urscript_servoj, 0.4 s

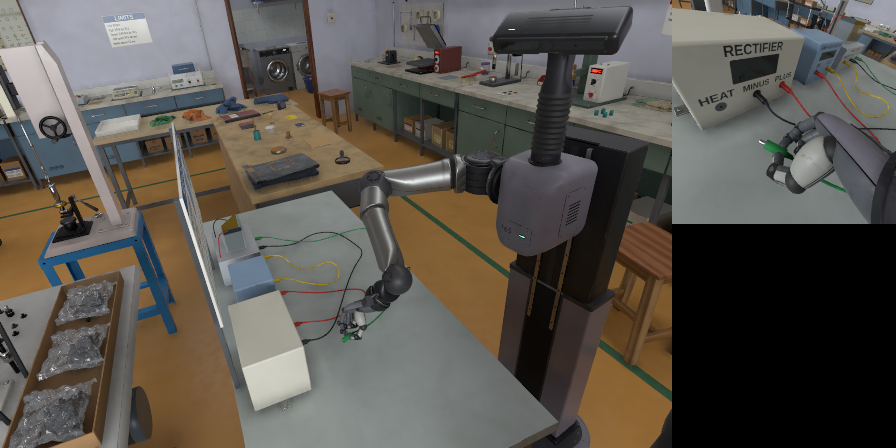R joints 88 39 68 107 42 83 -10, 541 -122 873, 49 25 -84, 23 -96 -15, 2, tips 15 27 90, 16 46 91, 6 38 52, -8 36 47. Torso joints 791. Base. Camera 872 524 1606, -40 -77 -49, -86 51 -10
servoj([1.5287, 0.6844, 1.1836, 1.8655, 0.7302, 1.4507, -0.1778])
rq_move(249)
set_thumb([0.015, 0.027, 0.090])
set_index([0.016, 0.046, 0.091])
set_middle([0.006, 0.038, 0.052])
set_ring([-0.008, 0.036, 0.047])
set_torso([0.791])
set_base([0.000, 0.000, 0.0000])

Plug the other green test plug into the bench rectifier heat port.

servoj([1.4230, 0.3498, 1.3004, 1.2396, 0.9128, 1.4928, -0.1131])
rq_move(255)
set_thumb([0.017, 0.040, 0.084])
set_index([0.018, 0.034, 0.084])
set_middle([0.006, 0.038, 0.053])
set_ring([-0.008, 0.035, 0.048])
set_base([0.000, 0.000, -0.0001])
